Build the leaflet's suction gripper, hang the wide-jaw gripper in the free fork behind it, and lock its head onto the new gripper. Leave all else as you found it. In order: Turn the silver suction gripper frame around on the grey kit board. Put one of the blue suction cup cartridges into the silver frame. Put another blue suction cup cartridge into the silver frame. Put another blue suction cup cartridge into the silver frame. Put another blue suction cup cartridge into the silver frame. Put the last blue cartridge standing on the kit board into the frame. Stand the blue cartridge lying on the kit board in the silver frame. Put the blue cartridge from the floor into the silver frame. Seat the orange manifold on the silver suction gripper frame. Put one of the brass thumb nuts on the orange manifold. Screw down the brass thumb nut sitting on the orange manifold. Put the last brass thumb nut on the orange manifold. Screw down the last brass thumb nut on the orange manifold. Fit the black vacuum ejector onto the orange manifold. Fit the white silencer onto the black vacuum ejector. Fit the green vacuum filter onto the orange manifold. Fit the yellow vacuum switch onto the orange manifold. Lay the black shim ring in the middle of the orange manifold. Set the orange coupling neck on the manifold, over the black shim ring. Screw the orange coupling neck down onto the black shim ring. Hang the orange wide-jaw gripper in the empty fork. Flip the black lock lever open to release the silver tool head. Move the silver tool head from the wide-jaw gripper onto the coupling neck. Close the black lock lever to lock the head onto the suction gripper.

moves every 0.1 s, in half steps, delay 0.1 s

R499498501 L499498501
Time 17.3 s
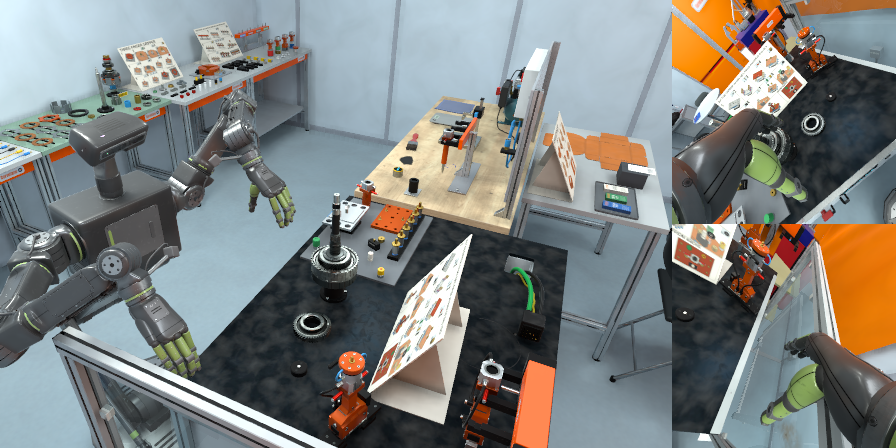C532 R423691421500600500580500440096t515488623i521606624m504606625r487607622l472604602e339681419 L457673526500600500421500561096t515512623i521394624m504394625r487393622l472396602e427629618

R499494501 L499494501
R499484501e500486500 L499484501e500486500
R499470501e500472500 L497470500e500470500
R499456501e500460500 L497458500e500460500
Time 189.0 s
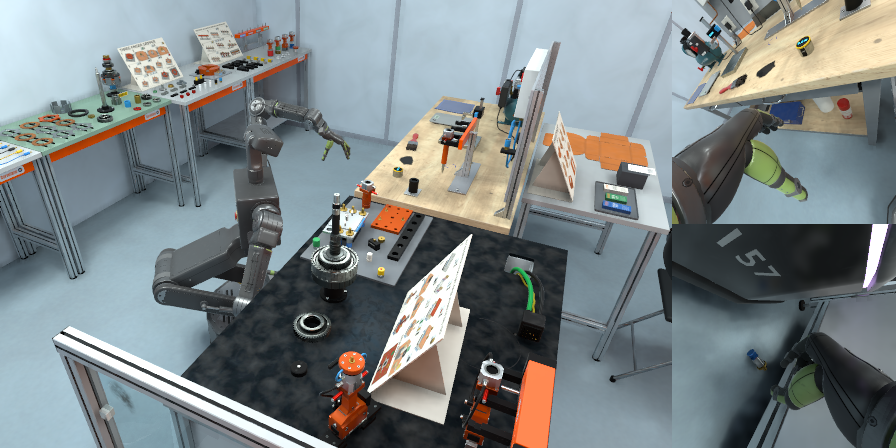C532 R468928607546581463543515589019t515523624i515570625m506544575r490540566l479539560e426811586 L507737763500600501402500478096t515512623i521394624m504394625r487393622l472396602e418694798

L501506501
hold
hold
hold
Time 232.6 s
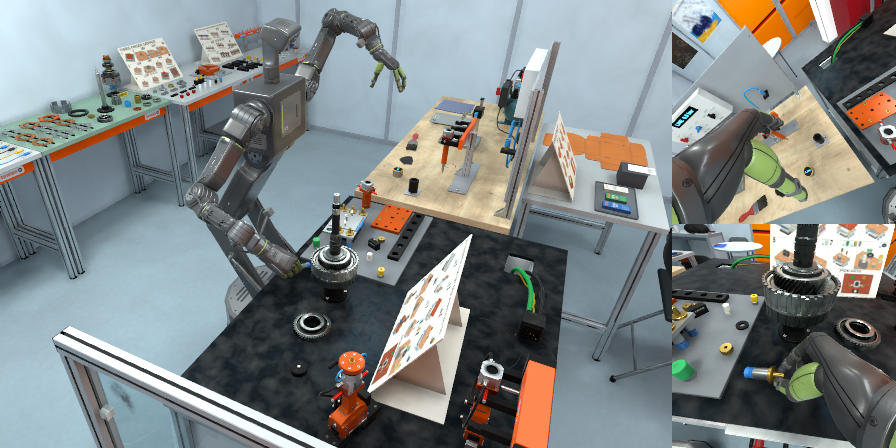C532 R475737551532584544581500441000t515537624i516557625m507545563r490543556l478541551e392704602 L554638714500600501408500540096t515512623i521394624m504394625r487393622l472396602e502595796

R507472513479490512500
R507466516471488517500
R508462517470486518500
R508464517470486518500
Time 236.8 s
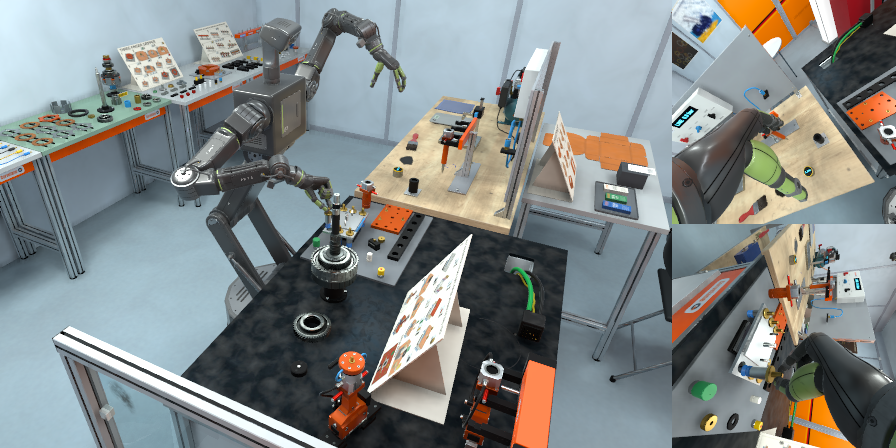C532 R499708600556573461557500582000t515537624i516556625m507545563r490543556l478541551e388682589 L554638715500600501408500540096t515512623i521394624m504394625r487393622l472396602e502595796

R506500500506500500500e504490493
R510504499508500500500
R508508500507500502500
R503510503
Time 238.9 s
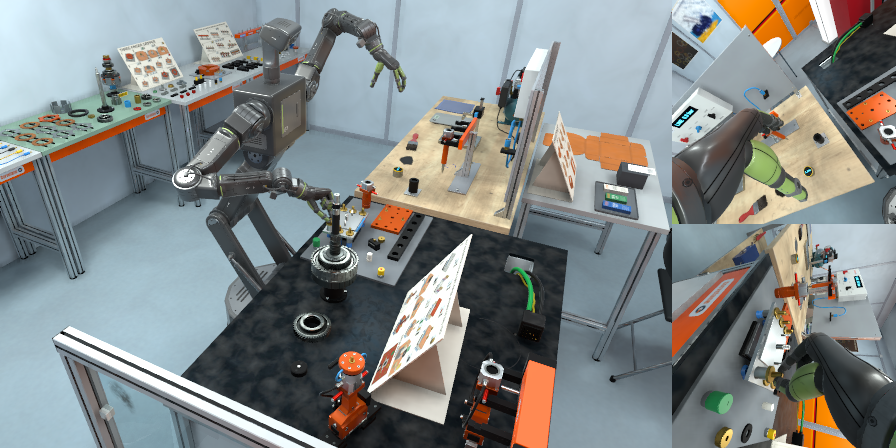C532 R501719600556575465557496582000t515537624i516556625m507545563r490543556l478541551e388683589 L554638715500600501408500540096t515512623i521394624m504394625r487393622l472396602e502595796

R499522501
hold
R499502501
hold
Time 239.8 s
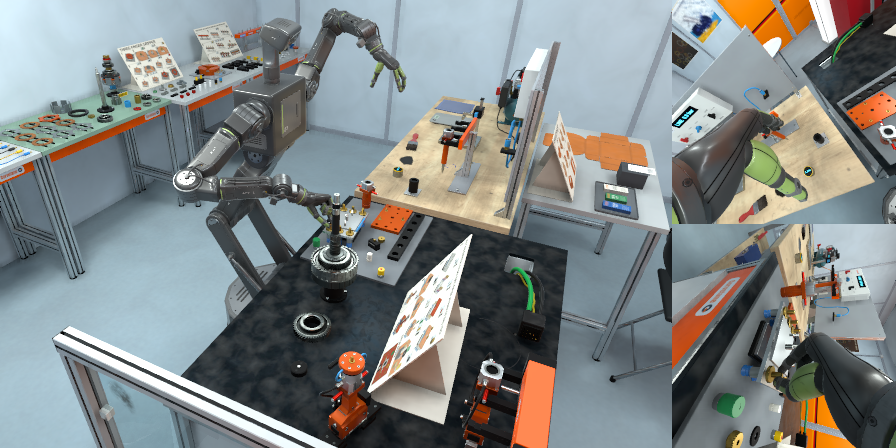C532 R501724600556575465557496582000t515537624i516556625m507545563r490543556l478541551e388685590 L554638715500600501408500540096t515512623i521394624m504394625r487393622l472396602e502595796

hold
R500500500
hold
hold
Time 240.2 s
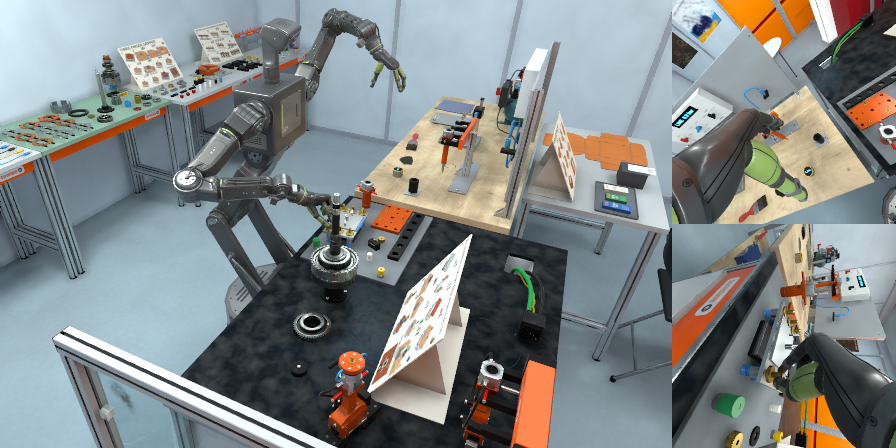C532 R501724600556575465557496582000t515537624i516556625m507545563r490543556l478541551e388685590 L554638715500600501408500540096t515512623i521394624m504394625r487393622l472396602e502595796

Rt501507498i501493498
Rt499500500i500499500
Rt500498500i500502500
Rt500496500i499504500
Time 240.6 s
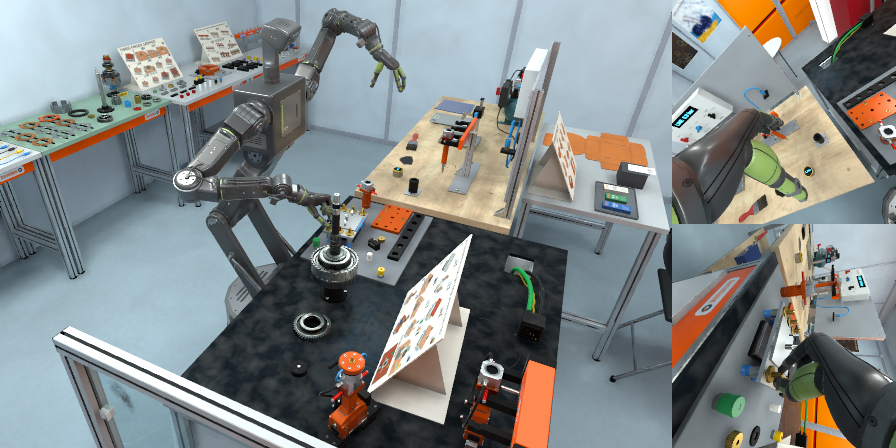C532 R501724600556575465557496582000t515536624i516557626m507545563r490543556l478541551e388685590 L553638715500600501408500540096t515512623i521394624m504394625r487393622l472396602e502595796

Rt500494500i499507500m500500502r500499502l500499501
Rt500494500i499506500m500500504r500496504l501497503
Rt500497500m500500505r500499505l501498505
Ri500501500m500499508r500499503
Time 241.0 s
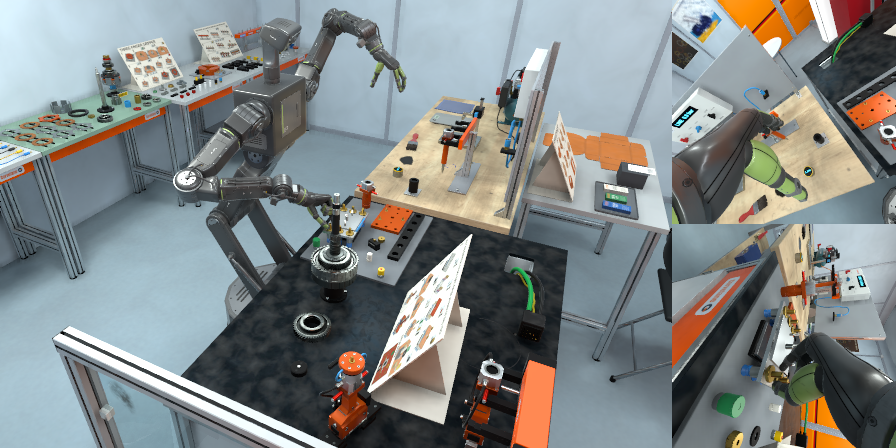C532 R502724600556575465557496582010t515530624i515564626m507545566r490541559l479539553e388685590 L554639715500600501408500540096t515512623i521394624m504394625r487393622l472396602e502595796

Rr499501504l500500502
Rm500499504r499500503l500500502
R500486503m499500502r500501503
R501468501m499500502r500500502l500500502
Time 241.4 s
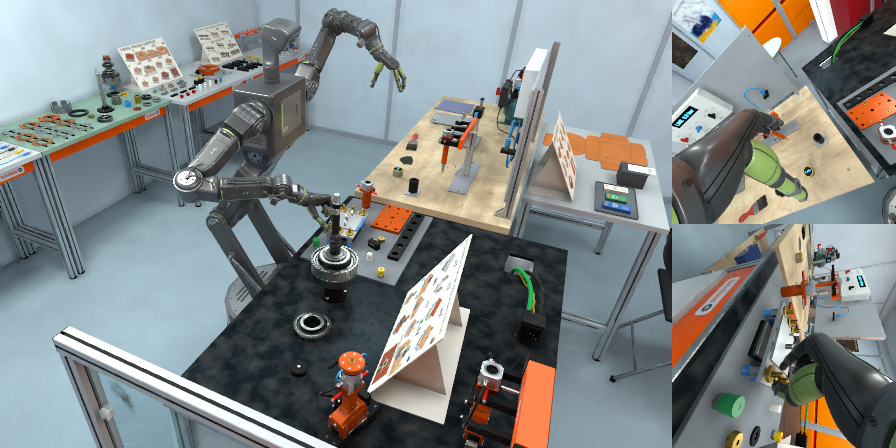C532 R502724600556575465557496582010t515529624i515565626m507544573r490541563l478539557e388685590 L554638715500600501408500540096t515512623i521394624m504394625r487393622l472396602e502595796

R503450503t500488500i500511500
R506432506t500484500i500516500m500500501r500499501l501500502
R510426507r500499501
R510434507
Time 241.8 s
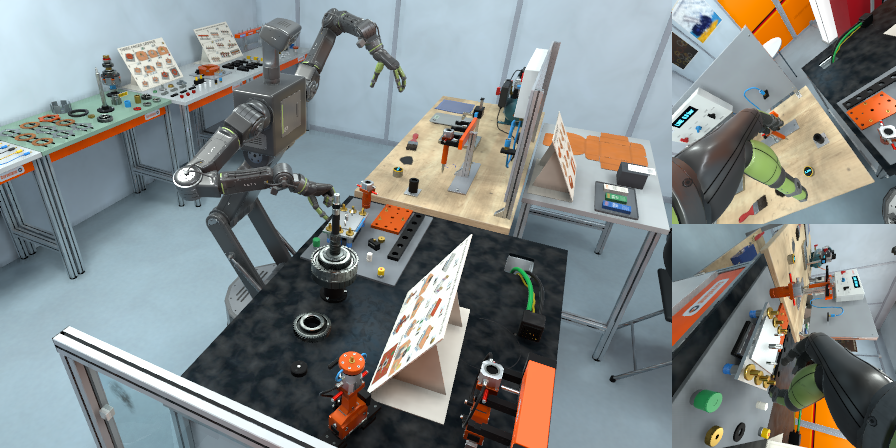C532 R503712601556575465557496582028t515517624i515577626m506544574r490541565l479539559e389681588 L554638715500600501408500540096t515512623i521394624m504394625r487393622l472396602e502595796

R507454504r500499501
R503478503r500500501
hold
hold
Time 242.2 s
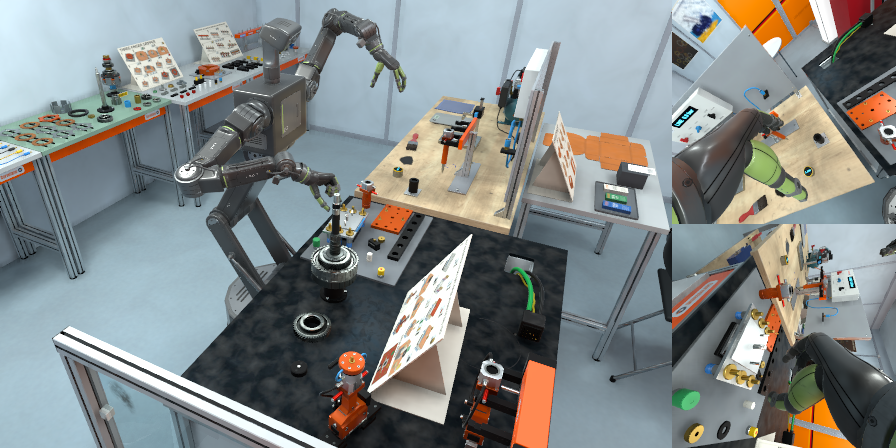C532 R504704602556575465557496582034t515513624i515580626m506544574r490540566l479539560e392677584 L554639715500600501408500540096t515512623i521394624m504394625r487393622l472396602e502595796

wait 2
R501498501501502501500
R503500503504504501500
R503502503507504502500e506506500
R504502504510506502500
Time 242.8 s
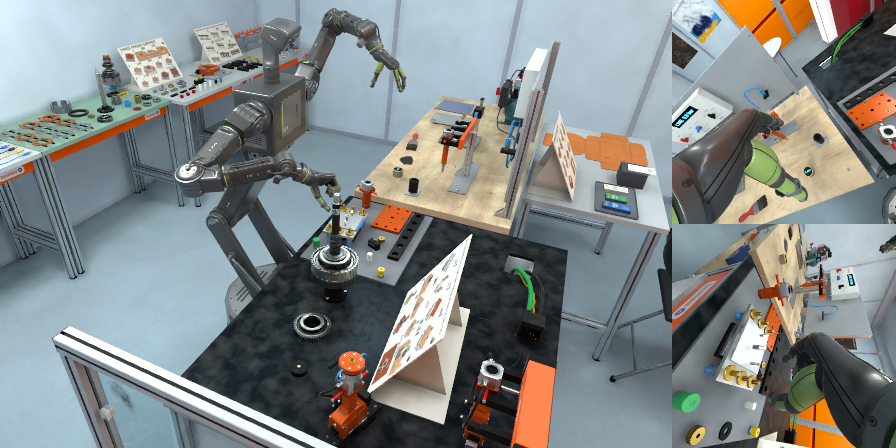C532 R504705602555576466558494581034t515513624i515580626m506544574r490540566l479539560e393676584 L554638715500600501408500540096t515512623i521394624m504394625r487393622l472396602e502595796

R507502507513508504500e511510497
R508502509515510504500e513514499
R511504511518512504500e516514499
R514506512520512506500e520514497
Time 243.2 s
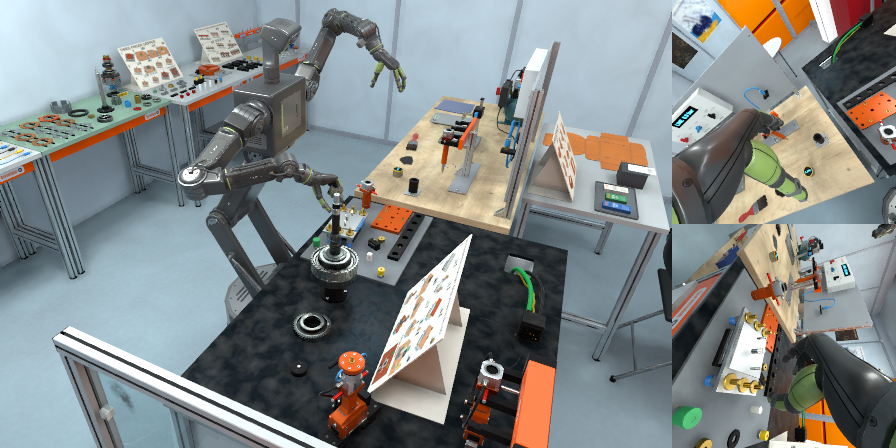C532 R506706603550581471564488576034t515513624i515580626m506544574r490540566l479539560e395679584 L554638715500600501408500540096t515512623i521394624m504394625r487393622l472396602e502595796

R515506513521514507500
R518506516524514507500
R521504519525516509500e530514493
R524502522527516510500e534510492
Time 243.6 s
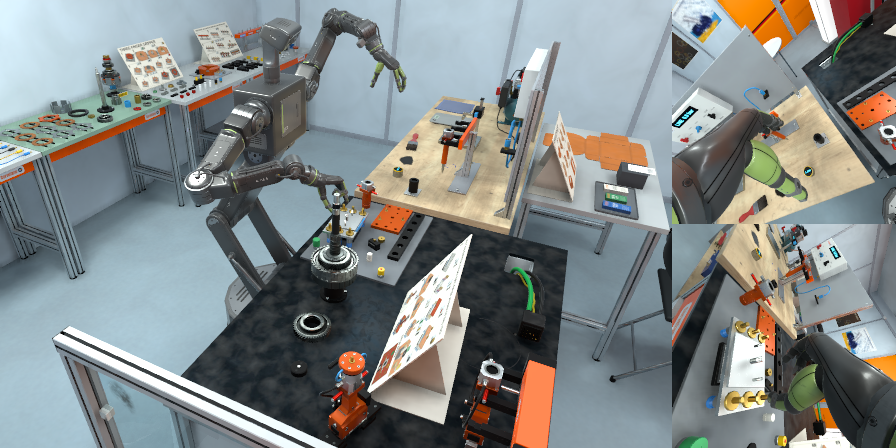C532 R509708606544587479571480568034t515513624i515581626m506544574r490540566l479539560e400682583 L554639715500600501408500540096t515512623i521394624m504394625r487393622l472396602e502595796

R524502524527516510500e537508492
R527502524527518513500e540508492
R528500526527518513500e545506492
R531496529527518513500e547500491
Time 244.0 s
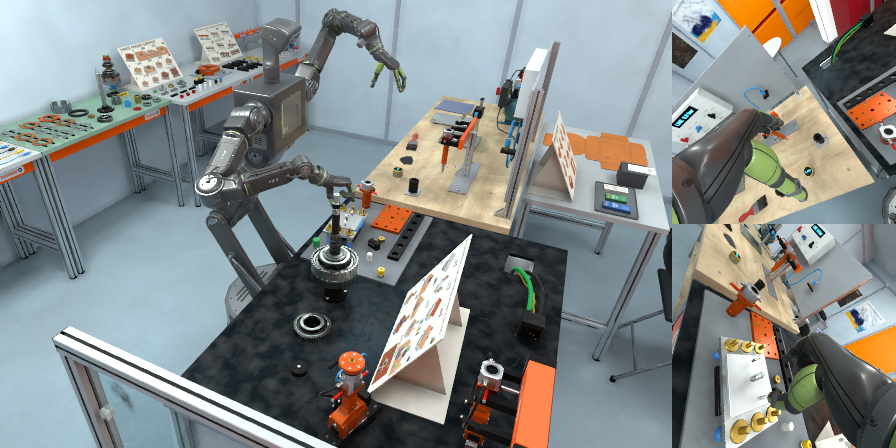C532 R514709611535594493581474553034t515513624i515581626m506544574r490540566l479539560e408684581 L554639715500600501408500540096t515512623i521394624m504394625r487393622l472396602e502595796

R531498529525518514500e548496489
R531496529522518514500e548490489
R531494526521520516500e550488491
R529492524518520516500e551480489
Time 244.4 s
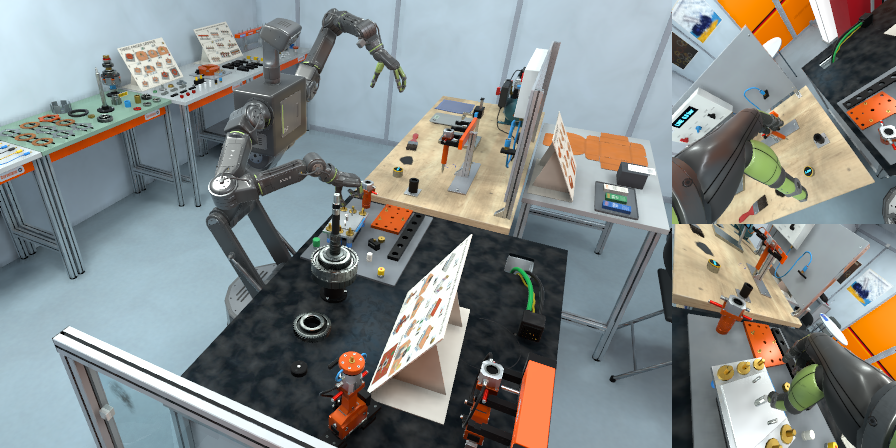C532 R522709618523597509590476535034t515513624i515581626m506544574r490540566l479539560e419683579 L554638715500600501408500540096t515512623i521394624m504394625r487393622l472396602e502595796

R529492522517522514500e548478489
R528492517515522516500e547474491
R527490513513522516500e548468492
R527488507510524513500e544464494
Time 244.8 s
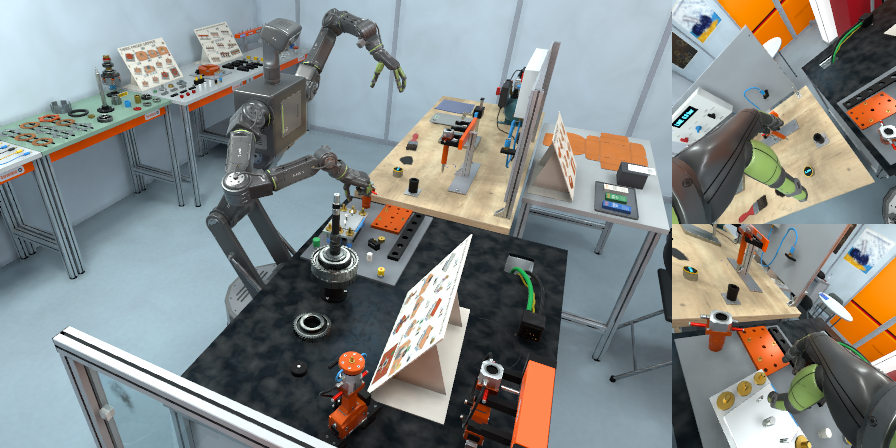C532 R528708622513597518597484518034t515513624i515581626m506544574r490540566l479539560e429679577 L554638715500600501408500540096t515512623i521394624m504394625r487393622l472396602e502595796

R525488503507526513500e542464495
R524488499506526511500e537460495
R523488495504526510500e535458496
R521486490503526509500e531458498
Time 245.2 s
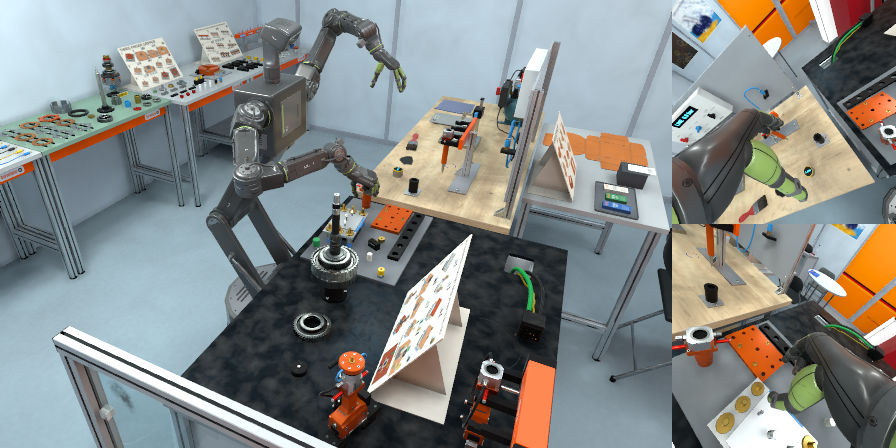C532 R533706623508597521600492501034t515513624i515581626m506544574r490540566l479539560e438671575 L554639715500600501408500540096t515512623i521394624m504394625r487393622l472396602e502595796

R520486486501526507500e525456498
R517484483500524506500e521460499
R516484482499524504500e520462500
R514484480499524501500e514466500
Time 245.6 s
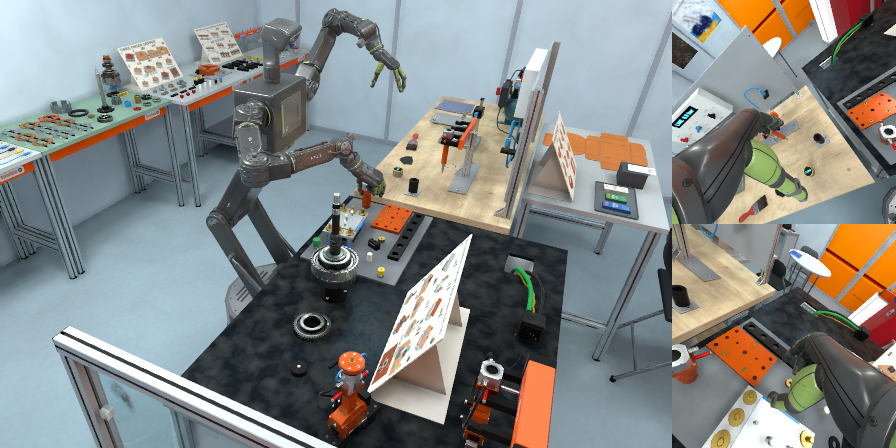C532 R538703620506597522598498480034t515513624i515581626m506544574r490540566l479539560e444662575 L554639715500600501408500540096t515512623i521394624m504394625r487393622l472396602e502595796

R512484480497520500500e513468502
R509486480497518500500e513468502
R507486482499516501500e510474502
R504488485499514501500e508482503
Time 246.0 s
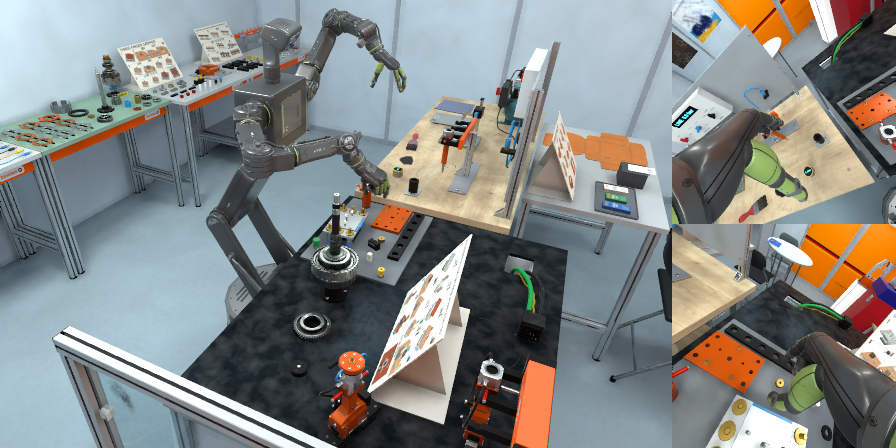C532 R541701615509598519594499465034t515513624i515581626m506544574r490540566l479539560e447654575 L554639715500600501408500540096t515512623i521394624m504394625r487393622l472396602e502595796

R503488489499510499500e506480503
R502494493499506499500
R500494497
R499496499500502500500
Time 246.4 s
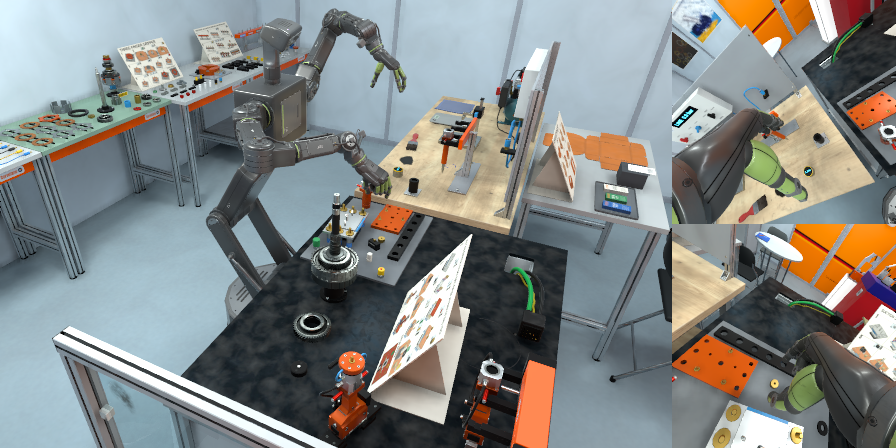C532 R542699613510598518591498459034t515513624i515581626m506544574r490540566l479539560e447651575 L554639715500600501408500540096t515512623i521394624m504394625r487393622l472396602e502595796

hold
hold
R499498501
hold
hold
R497498503
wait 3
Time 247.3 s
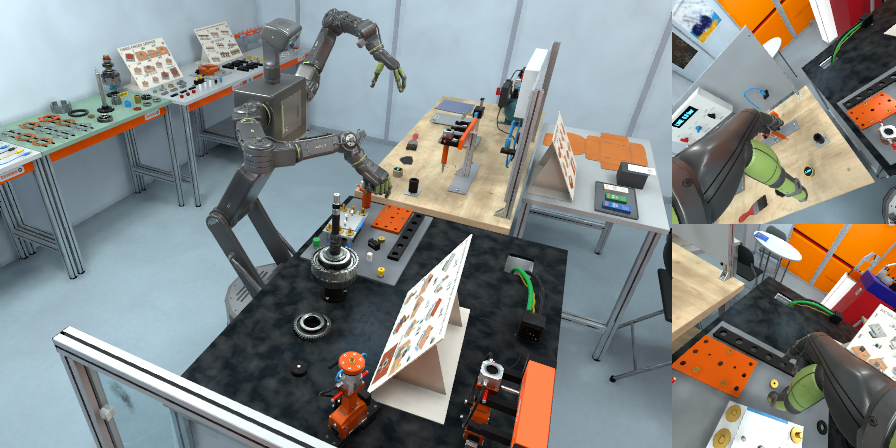C532 R542699613510598518591498458034t515513624i515581626m506544574r490540566l479539560e447651575 L554639715500600501408500540096t515512623i521394624m504394625r487393622l472396602e502595796

Lm500502500
Li498500500m500519499r500511501l500502501
Li496500500m500544485r500542494l502524507
Li495500500m501555462r502563467l506554496
Lm502540457r503550448l507561468
Li498500500m502517470l505538455
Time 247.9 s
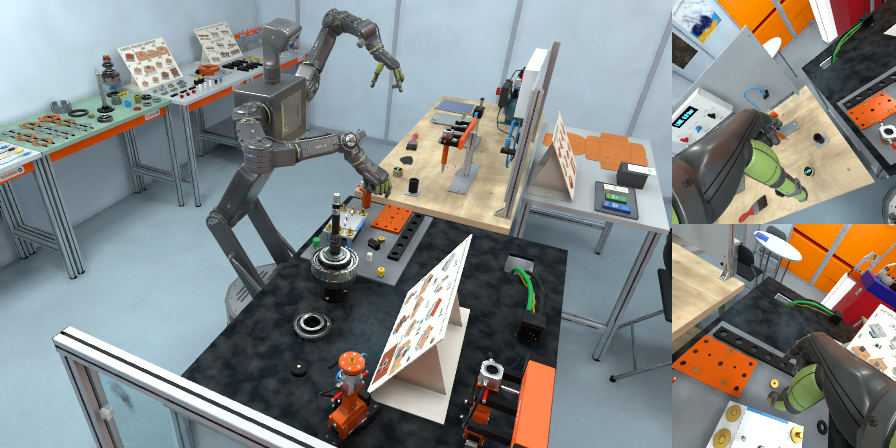C532 R542699613510598518591498458034t515513624i515581626m506544574r490540566l479539560e447651575 L554639715500600501408500540080t515512623i517394624m504440609r488438613l474424609e502595796

Lm501504488l501511465
Lm500501494l500500486
Lm500500495r500499495l501500495
L500498503l501499497
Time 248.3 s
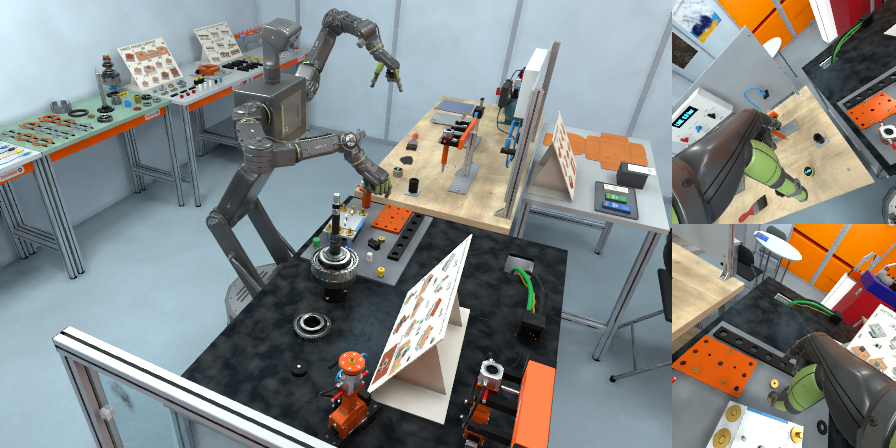C532 R542699613510598518591498458034t515513624i515581626m506544574r490540566l479539560e447651575 L554639715500600501408500540072t515512623i515395624m506457578r490461570l478462563e502595796

L501496510499498499500r500500498l501499499
L507494521496494499500r500500499l500499499
L512490533493490498500
L519488546492488500500e485516528
